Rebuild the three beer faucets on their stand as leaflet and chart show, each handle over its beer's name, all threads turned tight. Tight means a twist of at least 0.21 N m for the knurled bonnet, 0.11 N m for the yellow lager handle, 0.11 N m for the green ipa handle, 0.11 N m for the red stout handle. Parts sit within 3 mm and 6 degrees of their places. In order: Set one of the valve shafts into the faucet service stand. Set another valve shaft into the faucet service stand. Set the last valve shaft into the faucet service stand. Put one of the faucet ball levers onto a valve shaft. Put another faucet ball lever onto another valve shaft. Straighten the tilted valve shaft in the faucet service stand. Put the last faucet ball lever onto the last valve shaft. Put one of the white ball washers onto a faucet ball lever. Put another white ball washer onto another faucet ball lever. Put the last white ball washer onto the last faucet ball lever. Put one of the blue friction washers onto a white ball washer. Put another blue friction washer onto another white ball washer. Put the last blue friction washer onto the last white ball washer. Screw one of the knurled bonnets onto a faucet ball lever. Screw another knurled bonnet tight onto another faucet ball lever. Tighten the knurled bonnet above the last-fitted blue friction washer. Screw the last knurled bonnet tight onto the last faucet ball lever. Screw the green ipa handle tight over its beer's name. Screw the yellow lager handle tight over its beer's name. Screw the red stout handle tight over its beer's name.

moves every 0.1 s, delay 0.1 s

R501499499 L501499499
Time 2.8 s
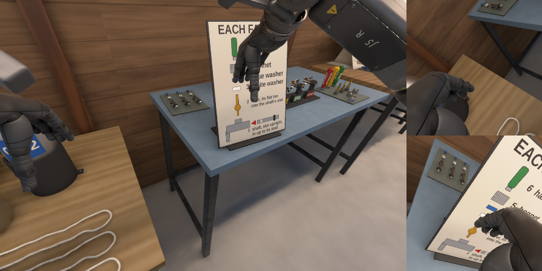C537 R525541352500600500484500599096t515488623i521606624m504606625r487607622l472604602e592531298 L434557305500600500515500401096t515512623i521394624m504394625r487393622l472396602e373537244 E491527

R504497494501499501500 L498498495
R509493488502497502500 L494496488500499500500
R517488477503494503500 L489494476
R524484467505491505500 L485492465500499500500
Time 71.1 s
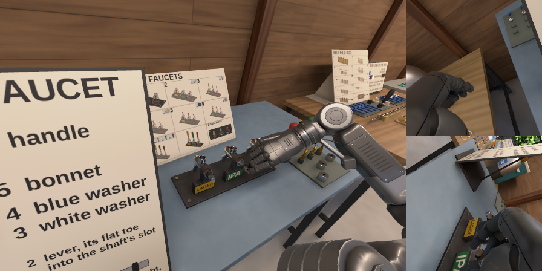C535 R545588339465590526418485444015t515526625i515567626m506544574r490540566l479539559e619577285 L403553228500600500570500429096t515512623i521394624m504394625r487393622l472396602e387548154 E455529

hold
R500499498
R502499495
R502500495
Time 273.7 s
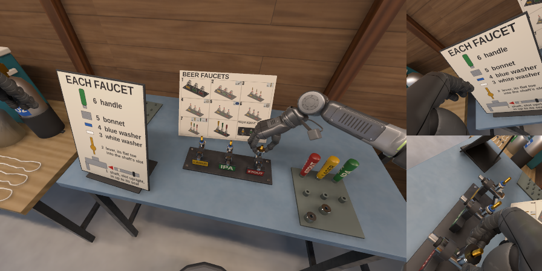C546 R552624352501600499402501519020t514531623i523566625m506565624r490540561l479539555e620571288 L419550303500600500517500401096t515512623i521394624m504394625r487393622l472396602e368552253 E491545

R500499499501544500500t503522492i499487496m499489496l500501498
R500499499500543500500t503517494i499490497m499492497r500501497l500501498
R500499500501542500500t502512496i499492498m500494498
R500499500501543500500t502511497i498493498m500495498r500501498l500501499
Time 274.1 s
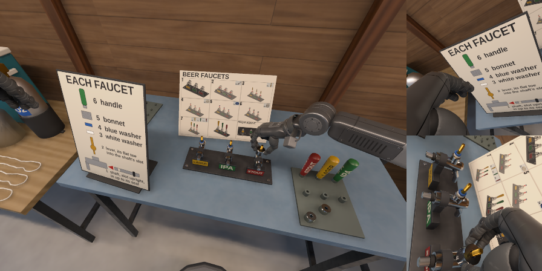C546 R552624352501600499432502573021t515530623i524566625m506565625r490541558l479540552e625567282 L419550303500600500517500401096t515512623i521394624m504394625r487393622l472396602e368552254 E491545

R500499500501547500500i498492498l500501499
R500499501500552500500t502517495i498490497m500493497r500502499l500501499
R500499501500556500500t503523492i498487496m500490496
R501499501501559500500t503525491i498486496m500489496
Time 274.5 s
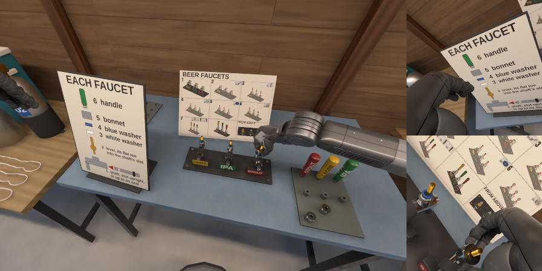C546 R552624351500600499488501599021t515529624i524566625m506565624r490542556l478541551e622571285 L419550303500600500517500401096t515512623i521394624m504394625r487393622l472396602e368552254 E491545

R501498501501544500500t503526490
R501498501501523499500t503526491
Rt503524492m500492497
Rt503522493i498490497m500493498
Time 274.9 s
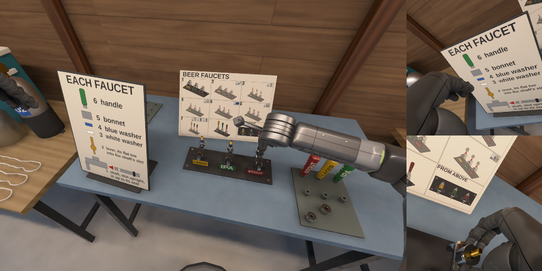C546 R552624351499600500545500589020t515529624i524565625m506564624r490543556l478542551e613579295 L419550303500600500517500401096t515512623i521394624m504394625r487393622l472396602e368552254 E491545

Rt503518495i498492498m500495498
R501499501499498500500t502511497i499495499m500497499
R501499501499495500500t500503499i500498499m500499499
R501499501500486500500t500499500i500500499m500500499
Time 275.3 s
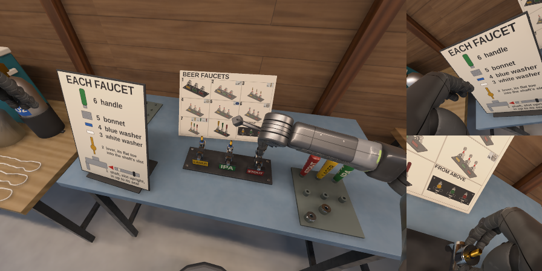C546 R552624351500600500545500589021t515528624i524565625m506564625r490543556l478542551e613579295 L419550303500600500517500401096t515512623i521394624m504394625r487393622l472396602e368552254 E491545

R501499501500467500500i500501500m500501500
R501500500499450501500t499500500i500502500m500502500
R501499499499445501500t499499499i500503500m500503500e528475469
R501499499500446501500i500502500
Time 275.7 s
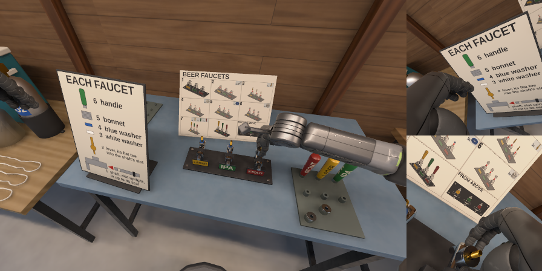C546 R552624352501600499509501600025t515525624i524566625m506565624r490543556l478542551e619575288 L419550303500600500517500401096t515512623i521394624m504394625r487393622l472396602e368552254 E491545

R500498499500450501500t500499500
R500499500500455501500
R500498501500457502500i500499500e503492498
R500499500500458502500
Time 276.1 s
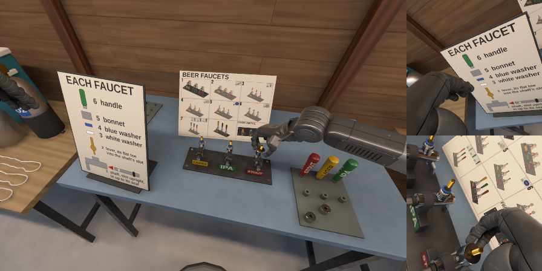C546 R552625351502600499444502583029t514525624i524569625m506568624r490543556l478542551e625568282 L419551303500600500517500401096t515512623i521394624m504394625r487393622l472396602e367552254 E491545

R500498500501458501500
R499498500501457501500i500498500
R499499500500452501500m500499500
R500499500500445501500
